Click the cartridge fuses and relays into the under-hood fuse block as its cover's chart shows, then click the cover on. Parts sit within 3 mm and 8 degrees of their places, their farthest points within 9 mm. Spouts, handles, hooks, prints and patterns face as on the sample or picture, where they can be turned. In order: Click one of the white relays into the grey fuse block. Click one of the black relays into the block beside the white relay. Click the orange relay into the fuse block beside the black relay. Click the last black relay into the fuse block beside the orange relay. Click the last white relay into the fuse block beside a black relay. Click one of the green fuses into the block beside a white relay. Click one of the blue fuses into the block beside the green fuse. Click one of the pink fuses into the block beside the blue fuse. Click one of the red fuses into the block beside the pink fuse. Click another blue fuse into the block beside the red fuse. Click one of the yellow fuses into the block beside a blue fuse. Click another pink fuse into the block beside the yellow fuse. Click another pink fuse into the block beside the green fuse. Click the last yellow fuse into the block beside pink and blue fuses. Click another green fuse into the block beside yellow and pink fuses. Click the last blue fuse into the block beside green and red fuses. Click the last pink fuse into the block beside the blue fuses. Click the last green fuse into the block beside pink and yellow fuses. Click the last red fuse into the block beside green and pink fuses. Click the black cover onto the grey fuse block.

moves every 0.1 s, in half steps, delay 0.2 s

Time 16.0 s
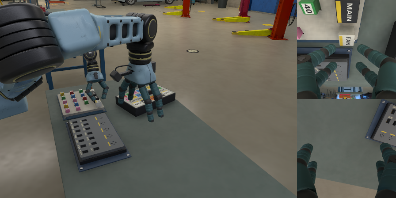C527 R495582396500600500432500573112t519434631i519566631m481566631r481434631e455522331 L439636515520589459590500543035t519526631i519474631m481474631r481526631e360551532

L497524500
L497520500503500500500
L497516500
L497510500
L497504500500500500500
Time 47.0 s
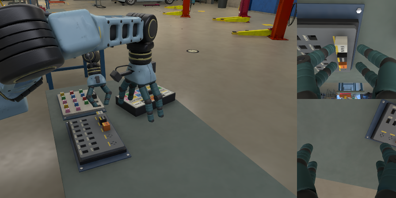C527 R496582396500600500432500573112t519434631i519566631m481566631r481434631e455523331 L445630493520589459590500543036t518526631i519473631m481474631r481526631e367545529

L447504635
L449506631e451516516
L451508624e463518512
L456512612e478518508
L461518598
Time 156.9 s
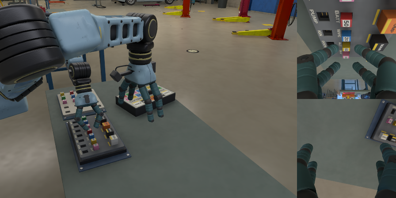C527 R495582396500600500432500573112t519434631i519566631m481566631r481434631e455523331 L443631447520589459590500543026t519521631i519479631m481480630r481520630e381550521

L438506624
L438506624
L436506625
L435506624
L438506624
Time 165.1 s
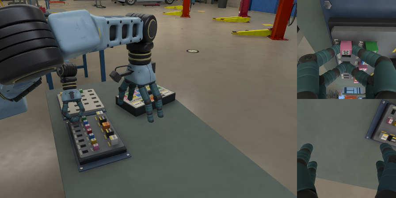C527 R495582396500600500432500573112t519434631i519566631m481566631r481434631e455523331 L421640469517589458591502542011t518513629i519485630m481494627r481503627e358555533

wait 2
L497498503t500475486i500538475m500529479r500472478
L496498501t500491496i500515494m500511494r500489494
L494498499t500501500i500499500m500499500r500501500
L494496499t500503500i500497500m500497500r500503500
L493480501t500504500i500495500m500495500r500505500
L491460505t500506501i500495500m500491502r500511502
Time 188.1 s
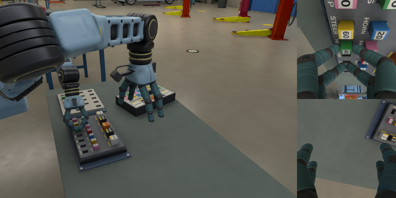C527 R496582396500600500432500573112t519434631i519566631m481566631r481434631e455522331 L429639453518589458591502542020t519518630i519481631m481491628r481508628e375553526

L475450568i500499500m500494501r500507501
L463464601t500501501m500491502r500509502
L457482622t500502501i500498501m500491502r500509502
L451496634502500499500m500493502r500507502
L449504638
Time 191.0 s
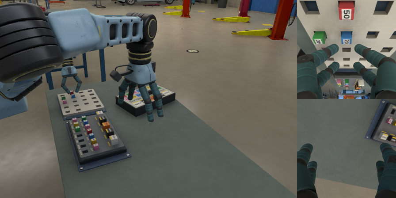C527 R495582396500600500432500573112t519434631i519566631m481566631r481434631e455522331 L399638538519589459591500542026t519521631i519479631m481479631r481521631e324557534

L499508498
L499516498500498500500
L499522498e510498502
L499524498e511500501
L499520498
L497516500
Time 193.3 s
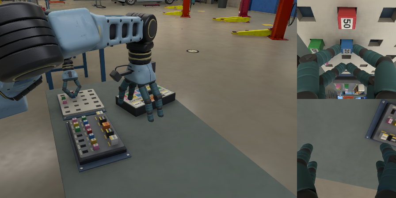C527 R495582396500600500432500573112t519434631i519566631m481566631r481434631e455522331 L399644538519589459590500543014t519516630i519485631m481493627r481506627e326558534

L507422477
L516420449
L526436415
L538458388
L543478371e524486504
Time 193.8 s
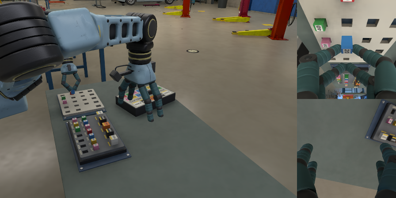C527 R495582396500600500432500573112t519434631i519566631m481566631r481434631e455522331 L401631532520589459590500543014t519516630i519485631m481493627r481506627e322554533

L546490366
L544496363
L544498363
L542500361
L544500360e588486504
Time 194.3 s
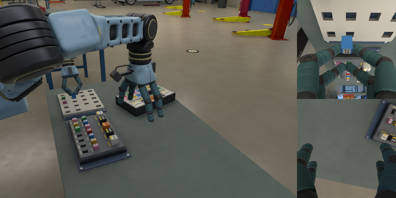C527 R495582396500600500432500573112t519434631i519566631m481566631r481434631e455523331 L410628508519590460590500543014t519515630i519485631m481493627r481506627e327552534

L545500361
L545500361
L545500361
L545500361
L545498361
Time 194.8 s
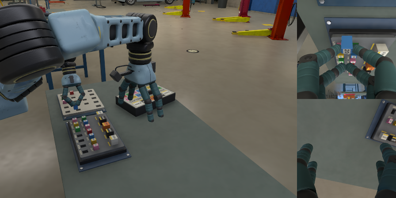C527 R495582396500600500432500573112t519434631i519566631m481566631r481434631e455523331 L421628478519590460590500543014t519515630i519485631m481493627r481506627e349548535

L542500367e623490455
L538504375e615494449
L535510390e600500448
L529520408e584510451
L520530433
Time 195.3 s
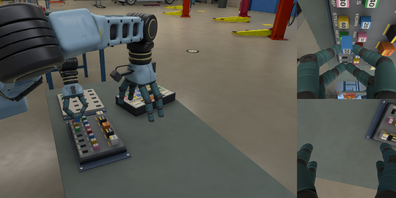C527 R496582396500600500432500573112t519434631i519566631m481566631r481434631e455522331 L430629452519589460590500543014t519515630i519485631m481493627r481506627e373547526

L512536460
L505534481
L501522494
hold
hold
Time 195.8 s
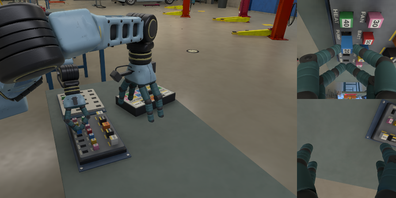C527 R496582396500600500432500573112t519434631i519566631m481566631r481434631e455522331 L433635444519589459590500543014t519515630i519485631m481493627r481506627e382550521

hold
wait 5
L496502501
L494504499500502500500
L494508499
L497510500
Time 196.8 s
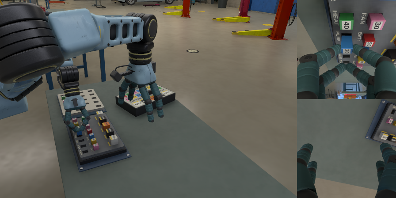C527 R496582396500600500432500573112t519434631i519566631m481566631r481434631e455522331 L433636444519589459590500543014t519515630i519485631m481493627r481506627e382551521

L497512500
L497510500
L497508500
hold
hold
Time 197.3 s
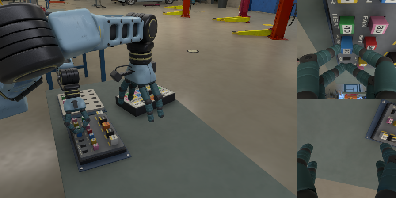C527 R496582396500600500432500573112t519434631i519566631m481566631r481434631e455522331 L433638444519589459591500542014t519515630i519485631m481493627r481506627e382552521

hold
L498504501t500484494i500525488m500515493r500485492
L500506500t500474486i500539474m500529480r500472479
L500514500t500468480i500545463m500535471r500466470
L502520499r500466470
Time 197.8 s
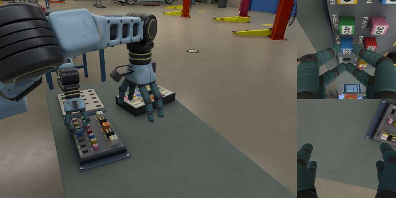C527 R495582396500600500432500573112t519434631i519566631m481566631r481434631e455522331 L433638444519589459591500542013t519515630i519486630m481494627r481505627e382552521

L502526499i500546462m500534471r500466470
L500528500t500470482
L500526500t500470481
hold
L498508501
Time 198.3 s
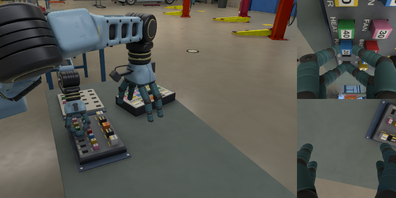C527 R495582396500600500432500573112t519434631i519566631m481566631r481434631e455522331 L433640444519589459591500542011t519513629i519486630m481495626r481504627e383554520

L498498504
hold
L497498503
L497498503
hold
hold
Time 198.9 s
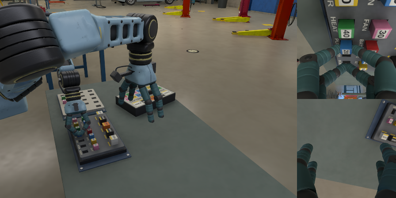C527 R496582396500600500432500573112t519434631i519566631m481566631r481434631e455522331 L433640444518589459591501542011t519513629i519486630m481495626r481504627e383554520

Lt500476487i500538475m500527480r500472479
Lt500491496i500515494m500510494r500489494
L496498501t500501500i500499500m500499500r500501500
L496496501t500503500i500497500m500497500r500503500
L494482499499504498500t500504500i500496500m500496500r500505500
L493466501499510498500
L491458505500522500500t500502500
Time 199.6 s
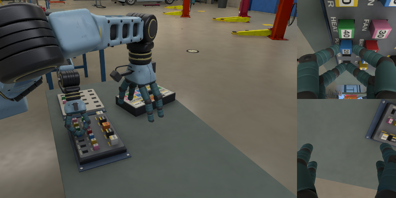C527 R496582396500600500432500573112t519434631i519566631m481566631r481434631e455522331 L433640444519589459591500542017t519516629i519483631m481492627r481507627e383553521

L487458513500536500500i500498500m500493502r500507502
L482466522500544500500t500502501i500498500m500491503r500509503
L477472532500550500500t500502501i500498500m500491503r500510503
L473478540500550500500t500503501m500493502
L469484545500552500500i500499500m500495502r500505501
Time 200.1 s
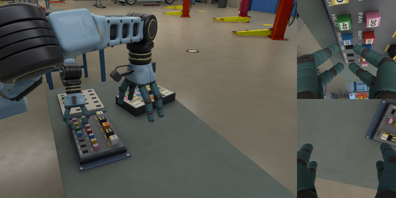C527 R496582396500600500432500573112t519434631i519566631m481566631r481434631e455522331 L431632446511589456597500523024t519519630i519479631m481485629r481515629e379552523

L468490549500552500500
L468494549500552500500t499501501
L466496550500552500500
L467498552500550500500
L467500552500552500500
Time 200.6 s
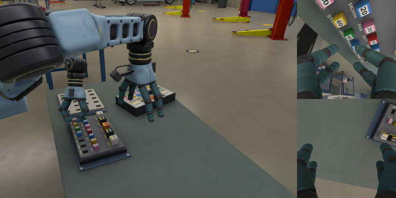C527 R495582396500600500432500573112t519434631i519566631m481566631r481434631e455522331 L425630455495589455599500488027t519522631i519478631m481479631r481521631e373554527

L467500552500552500500
L467500552500552500500
L469500553500550500500
L469500553500550500500
L469500553501550502500
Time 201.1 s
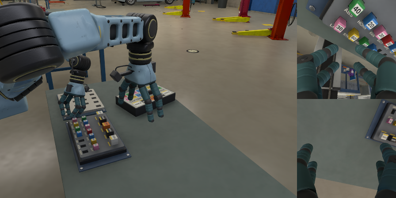C527 R496582396500600500432500573112t519434631i519566631m481566631r481434631e455522331 L418630466479589460589499454028t518522631i519478631m481478631r481521631e369556529

L467500555501552502500
L467498555500552500500e497492503
L470498555500552500500e494488502
L470498555500550500500
L470500555500550500500
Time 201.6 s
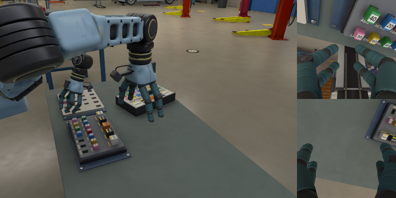C527 R496582396500600500432500573112t519434631i519566631m481566631r481434631e455522331 L412630477466589469567499426028t518522631i519478631m481478631r481521631e367554530

L470500555500550500500
L470500555501552502500
L470500555503552500500
L470498555502552499500
L470498555502550499500
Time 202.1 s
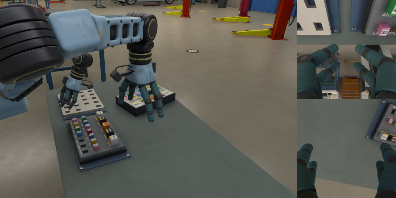C527 R495582396500600500432500573112t519434631i519566631m481566631r481434631e455523331 L406630489458589483536499407028t518522631i519478631m481478631r481521631e365553531

L470500555500550500500
L470500555501550502500
L473500555500550500500
L473500555500552500500
L473500555500552500500e477484506
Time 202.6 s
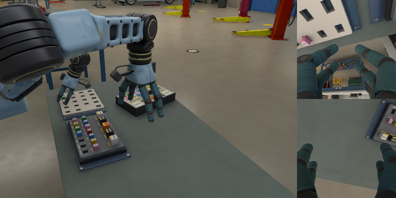C527 R495582396500600500432500573112t519434631i519566631m481566631r481434631e455523331 L400630499455589497505499400028t518522631i519478631m481478631r481521631e361552532

L473502555501550502500
L473504553501550502500
L476506553502550499500
L478510549500552500500
L479512545500552500500
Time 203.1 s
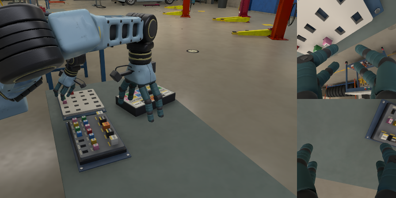C527 R495582396500600500432500573112t519434631i519566631m481566631r481434631e455523331 L395630511457589513470499405028t518522631i519478631m481478631r481521631e356549533

L481514541500552500500
L483514539502550499500
L483516534502550499500
L487518531500550500500
L490518526500550500500e468514505
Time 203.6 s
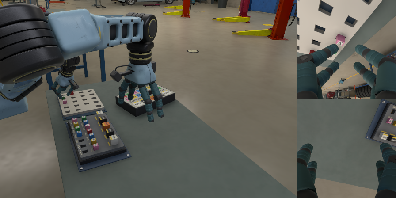C527 R495582396500600500432500573112t519434631i519566631m481566631r481434631e455523331 L391633521466589529435500424028t518522631i519478631m481478631r481521631e348548535

L490518523500550500500e465516505
L491518520500546500500e463522504
L491518518500538500500e464528503
L494514512502524499500
L495508507
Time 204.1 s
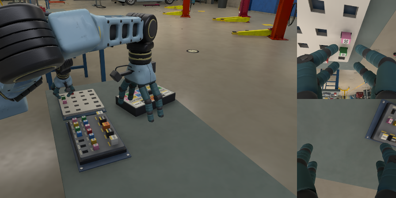C527 R495582396500600500432500573112t519434631i519566631m481566631r481434631e455523331 L390637526477589538414499450028t518522631i519478631m481478631r481521631e342552536

hold
L498500501500502500500
hold
hold
hold
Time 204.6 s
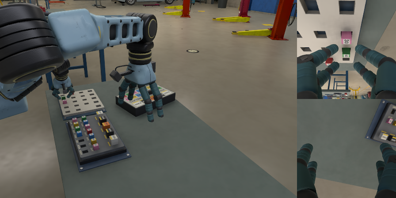C527 R495582396500600500432500573112t519434631i519566631m481566631r481434631e455522331 L389638528480589541410500457028t518522631i519478631m481478631r481521631e340553536

L497508500
L497518500
L497524500
L497524500
L497520500
L497516500
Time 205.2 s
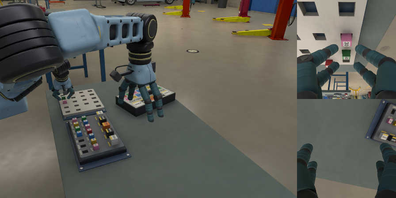C527 R495582396500600500432500573112t519434631i519566631m481566631r481434631e455522331 L389641528480589540410499457028t518522631i519478631m481478631r481521631e341555536

L497510500
hold
hold
hold
Lt500495500i500505500m500505500r500496501
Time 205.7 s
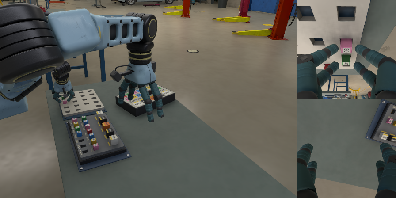C527 R495582396500600500432500573112t519434631i519566631m481566631r481434631e455522331 L389644528480589540410500457028t518522631i519478631m481478631r481521631e341556536

hold
Lt500494500m500505500r500496500
Lt500495500i500505500m500504500r500495500
Lt500496498i500505498m500506498r500494498
Lt500494497i500510496m500510496r500490496
L500496500t500492497i500513495m500512495r500488495
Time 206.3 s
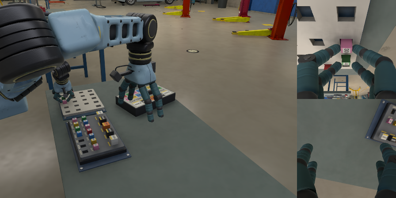C527 R495582396500600500432500573112t519434631i519566631m481566631r481434631e455522331 L389644528480589540410500457017t518516631i519483631m481484631r481516631e341556536

L500480500
L499460498500498500500
L497448497500486500500
L498444491500472500500r500497499
L503446482500460500500
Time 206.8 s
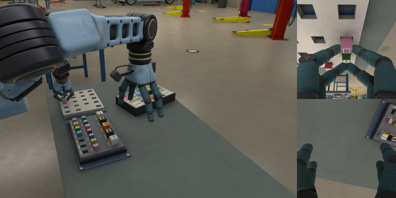C527 R495582396500600500432500573112t519434631i519566631m481566631r481434631e455522331 L389640528480589540410500456014t518515631i519485630m481494627r481507627e340554536

L509452473500454500500
L514460460500450500500
L518470452501450502500
L520478445501450502500
L522486441500450500500
